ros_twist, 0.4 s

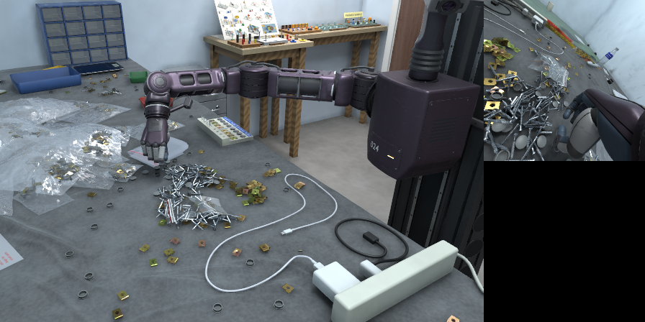R 619 -213 44, -3 1 -100, 32 95 0, 5, tips 14 26 90, 15 52 91, 5 37 62, -8 34 55, -18 33 50. Base. Camera 726 705 512, -29 -84 -45, -95 32 1

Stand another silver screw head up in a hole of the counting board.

twist: {linear: {x: -0.027, y: 0.009, z: -0.048}, angular: {x: -0.03, y: -0.07, z: 0.01}}
gripper: {position: 0.005}
thumb: {thumb_x: 0.000, thumb_y: 0.000, thumb_z: 0.000}
index: {index_x: 0.000, index_y: 0.000, index_z: 0.000}
middle: {middle_x: 0.000, middle_y: 0.000, middle_z: 0.000}
ring: {ring_x: 0.000, ring_y: 0.000, ring_z: 0.000}
little: {little_x: 0.000, little_y: 0.000, little_z: 0.000}
cmd_vel: {linear: {x: 0.000, y: 0.000}, angular: {z: 0.000}}
